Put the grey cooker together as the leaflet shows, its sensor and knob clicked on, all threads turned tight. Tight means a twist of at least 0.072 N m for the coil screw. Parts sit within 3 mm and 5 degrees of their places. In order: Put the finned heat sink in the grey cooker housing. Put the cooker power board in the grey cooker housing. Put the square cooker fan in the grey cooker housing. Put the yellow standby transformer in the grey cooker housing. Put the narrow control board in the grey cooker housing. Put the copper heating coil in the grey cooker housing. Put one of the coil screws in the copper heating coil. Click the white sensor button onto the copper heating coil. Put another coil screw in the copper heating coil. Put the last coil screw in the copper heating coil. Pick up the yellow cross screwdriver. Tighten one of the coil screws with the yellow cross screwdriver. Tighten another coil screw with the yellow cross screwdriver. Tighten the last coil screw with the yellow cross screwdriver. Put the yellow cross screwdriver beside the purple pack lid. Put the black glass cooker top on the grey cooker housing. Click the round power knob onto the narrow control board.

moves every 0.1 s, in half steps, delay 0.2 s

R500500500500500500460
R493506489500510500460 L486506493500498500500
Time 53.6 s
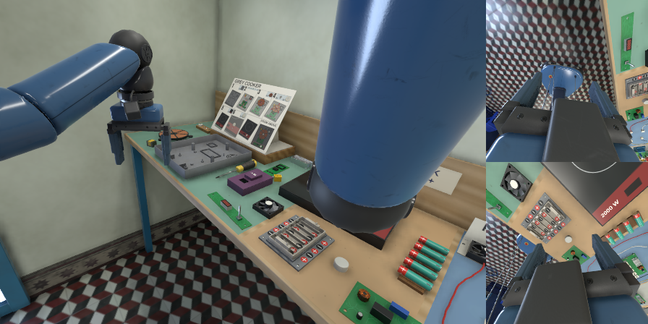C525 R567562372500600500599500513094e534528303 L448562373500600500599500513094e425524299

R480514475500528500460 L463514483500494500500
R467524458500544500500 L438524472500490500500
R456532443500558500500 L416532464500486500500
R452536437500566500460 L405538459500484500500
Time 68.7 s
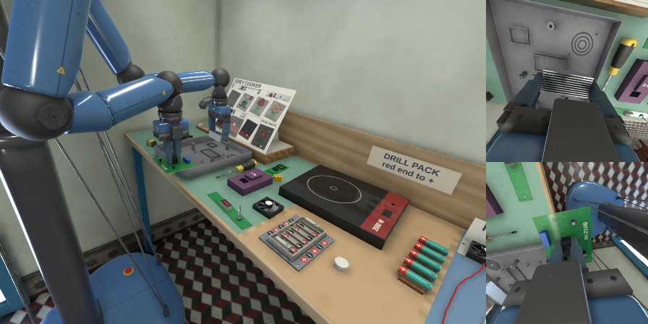C525 R448583422500600500424500435017e414528349 L476583489500600500564500424089e399528474

B493516506
B495510504
B498504502
hold
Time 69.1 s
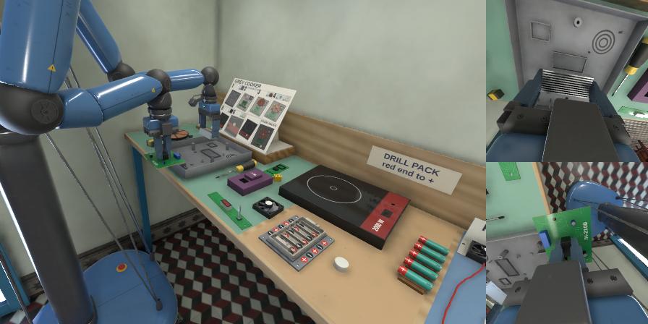C525 R440583427500600500425500434017e408528353 L468583495500600500566500425089e390528478

R504500498
hold
hold
hold
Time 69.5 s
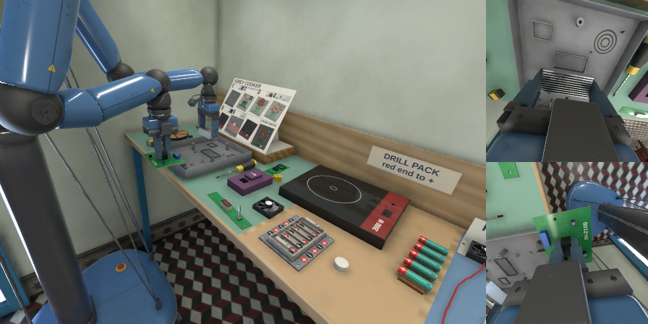C525 R441583427500600500425500434017e408528354 L468583494500600501566501425089e390528478

L502514502509500491500
L508532501515500481500
L508536499517500479500
L510530499515502481500
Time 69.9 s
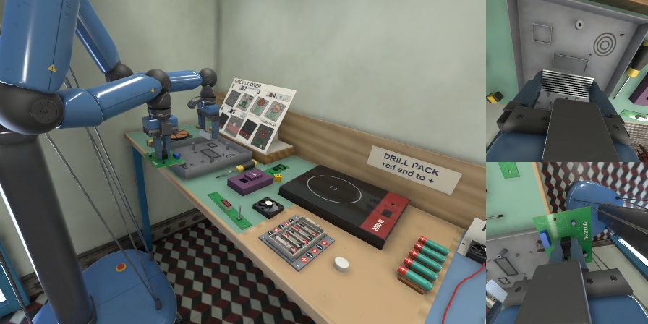C525 R440583427500600500425500434017e408528354 L469586495506600506566500425089e387530476

L506518500509502489500
hold
hold
hold
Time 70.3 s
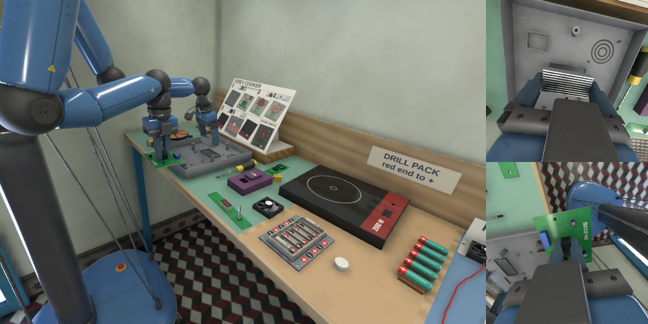C525 R440583427500600500425500434017e408528354 L470591495515598513566500424089e382531475

hold
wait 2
L502498500
hold
hold
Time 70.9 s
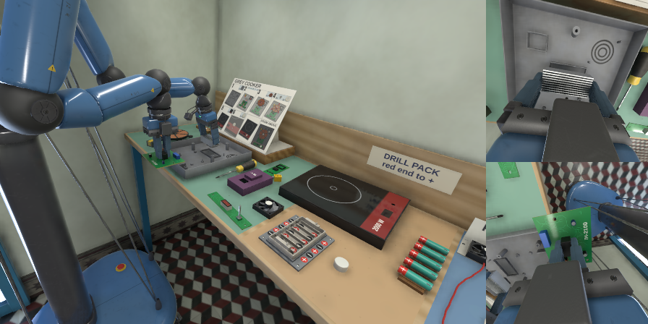C525 R440583427500600500425500434017e408528354 L470591495515598513566500424089e383531475

hold
L500510498
L500520496502498498500
L502528496
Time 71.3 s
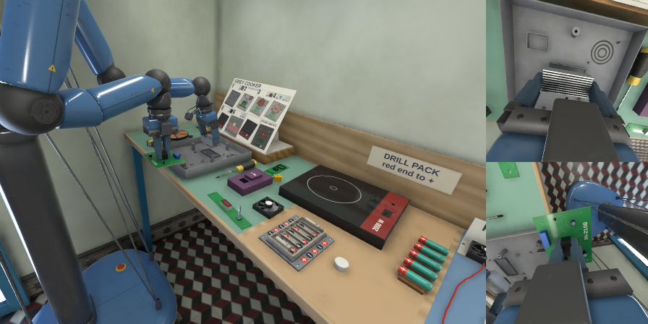C525 R440583427500600500425500434017e408528354 L470593495515598513566500425089e383531475

L500532498
L500530500
L500528502
L500524500
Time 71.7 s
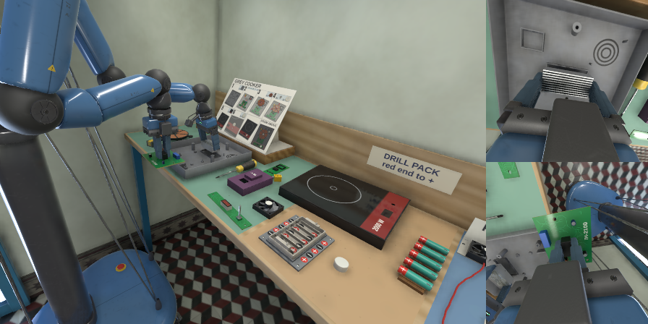C525 R440583427500600500425500434017e408528354 L471599494515598514566500425089e383531474

L498518500
L498512500
L500508500
L500504500
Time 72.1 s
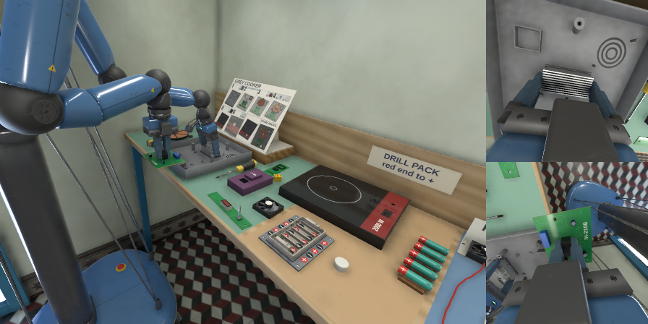C525 R440583427500600500425500434017e408528354 L471603495516598514566500425089e384531475

hold
hold
L500500500500500500510
hold
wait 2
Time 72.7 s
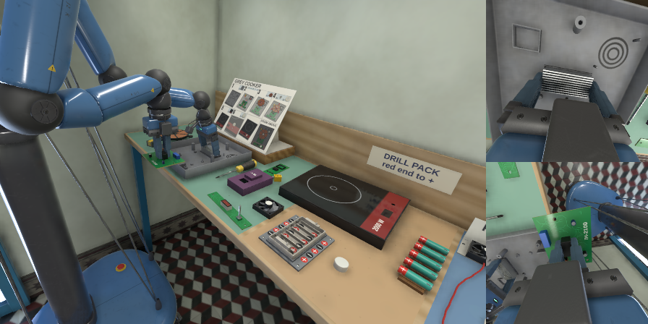C525 R440583427500600500425500434017e408528354 L471604495516598514566500425089e384531475

hold
hold
L498494498500500502500
L492468493493500508500
L487440489489500513500
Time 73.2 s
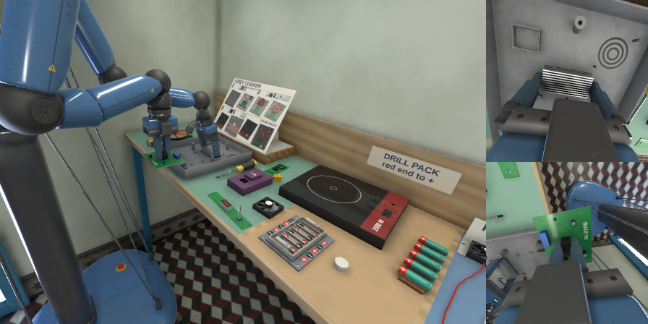C525 R440583427500600500425500434017e408528354 L471604495515598514566500425094e384531475

L474420492485500517500
L464412502483500519500
L448432528487500515500
R500498504 L434462558493500510500
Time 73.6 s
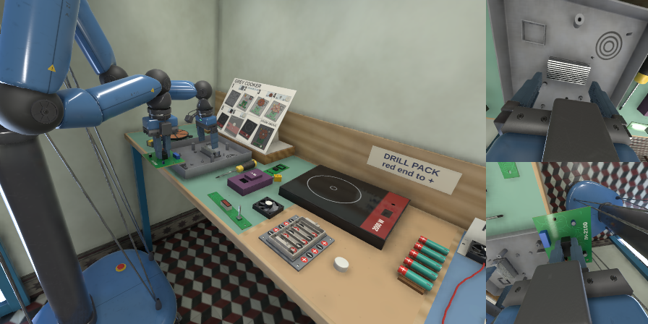C525 R440583427500600500425500434017e408528354 L465588493504600504566500425094e385531476

R506498528 L420486579
R514498557 L416496588498500502500
R522500586 L415500592
R529500604 L417500593
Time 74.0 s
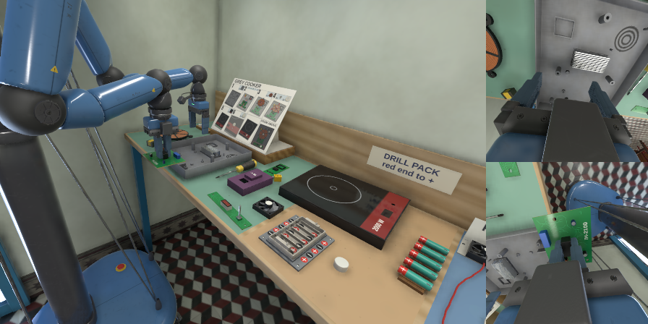C525 R441583431500600500425500434017e411531359 L452583506500600500566500425094e376533479

R530498614 L424500583
R530498614 L435500572
R530500610 L448500559
R527506602 L461500543
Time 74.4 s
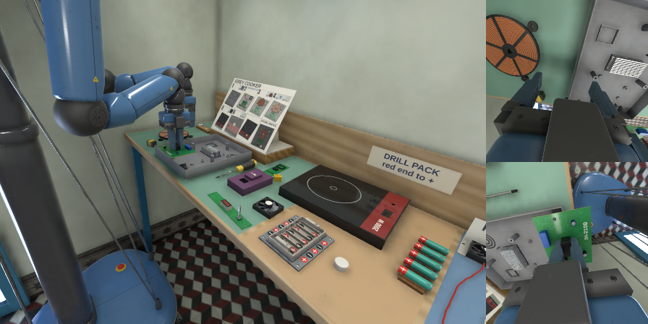C525 R448583454500600500425500434017e421536383 L434582525500600499566499425094e368534481

R522522584 L476500522
R518536563
R513542545 L500498500
R508538531
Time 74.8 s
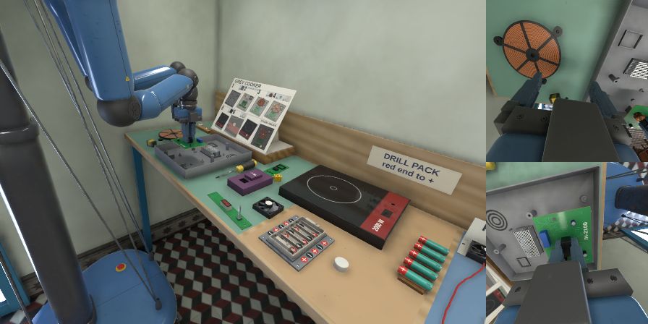C525 R453586475500600500425499434017e428536401 L427583533500600500566500425094e367535482

R503522514
R500506504
R498500500502500500500
hold
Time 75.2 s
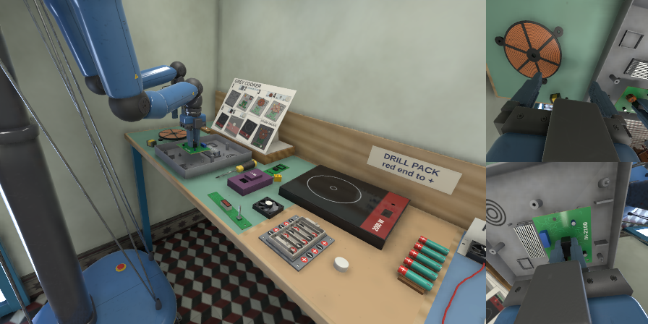C525 R455593480500600500425500434017e429535405 L428582533500600500566500425094e367535482

R500500498
R500508500
R500516500500500498500
R500524500
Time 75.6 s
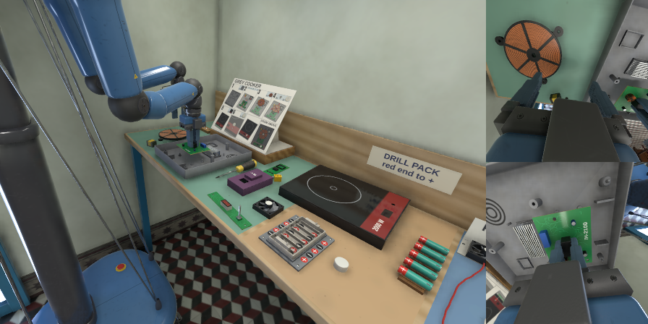C525 R455593480500600501425500434017e429535404 L427582533500600500566500425094e367535482

R500528500
R500526500
R500524500
R500520500
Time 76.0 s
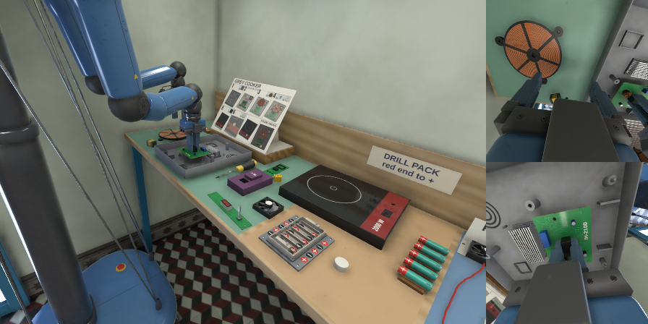C525 R455599481500600501425501434017e429535404 L428582533500600500566500425094e367535482

R500516500
R498512500
R498508500
hold
